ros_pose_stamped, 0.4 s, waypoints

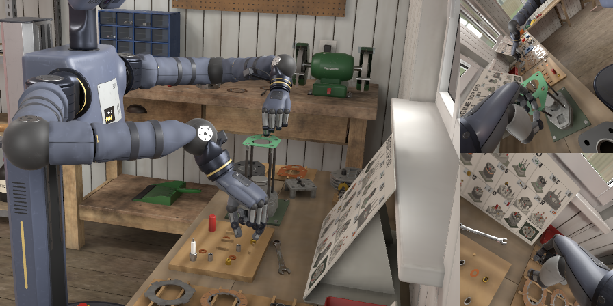R 559 -347 114, 0 0 -100, 100 -5 0, 10, tips 15 29 125, 15 65 126, 7 43 74, -10 40 66, -21 39 59. L 530 144 184, 0 -9 -100, 2 100 -9, 0, tips 18 -37 106, 19 -54 108, 6 -44 69, -10 -41 61, -21 -40 55. Base. Camera 721 -1410 608, -18 94 -29, 98 20 4
right_pose: {position: {x: 0.5587, y: -0.3471, z: 0.1141}, orientation: {x: -0.725, y: -0.689, z: 0.000, w: 0.002}}
right_gripper: {position: 0.0096}
right_thumb: {thumb_x: 0.0149, thumb_y: 0.0294, thumb_z: 0.1246}
right_index: {index_x: 0.0150, index_y: 0.0647, index_z: 0.1258}
right_middle: {middle_x: 0.0066, middle_y: 0.0432, middle_z: 0.0737}
right_ring: {ring_x: -0.0095, ring_y: 0.0397, ring_z: 0.0658}
right_little: {little_x: -0.0211, little_y: 0.0395, little_z: 0.0592}
left_pose: {position: {x: 0.5297, y: 0.1444, z: 0.1839}, orientation: {x: -0.012, y: -0.999, z: 0.047, w: 0.001}}
left_gripper: {position: 0.0000}
left_thumb: {thumb_x: 0.0176, thumb_y: -0.0367, thumb_z: 0.1059}
left_index: {index_x: 0.0192, index_y: -0.0537, index_z: 0.1082}
left_middle: {middle_x: 0.0063, middle_y: -0.0437, middle_z: 0.0685}
left_ring: {ring_x: -0.0097, ring_y: -0.0409, ring_z: 0.0610}
left_little: {little_x: -0.0213, little_y: -0.0404, little_z: 0.0550}
base: {forward: 0.0000, left: 0.0000, turn_left: 0.000}

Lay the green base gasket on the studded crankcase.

right_pose: {position: {x: 0.5585, y: -0.3469, z: 0.1143}, orientation: {x: -0.725, y: -0.689, z: 0.000, w: 0.002}}
right_thumb: {thumb_x: 0.0150, thumb_y: 0.0292, thumb_z: 0.1246}
right_index: {index_x: 0.0148, index_y: 0.0643, index_z: 0.1259}
right_middle: {middle_x: 0.0065, middle_y: 0.0433, middle_z: 0.0739}
right_ring: {ring_x: -0.0095, ring_y: 0.0398, ring_z: 0.0659}
right_little: {little_x: -0.0209, little_y: 0.0394, little_z: 0.0592}
left_pose: {position: {x: 0.5296, y: 0.1447, z: 0.0889}, orientation: {x: -0.011, y: -0.999, z: 0.046, w: 0.000}}
left_thumb: {thumb_x: 0.0183, thumb_y: -0.0400, thumb_z: 0.1045}
left_index: {index_x: 0.0198, index_y: -0.0501, index_z: 0.1061}
left_middle: {middle_x: 0.0063, middle_y: -0.0437, middle_z: 0.0690}
left_ring: {ring_x: -0.0099, ring_y: -0.0406, ring_z: 0.0617}
left_little: {little_x: -0.0210, little_y: -0.0404, little_z: 0.0548}
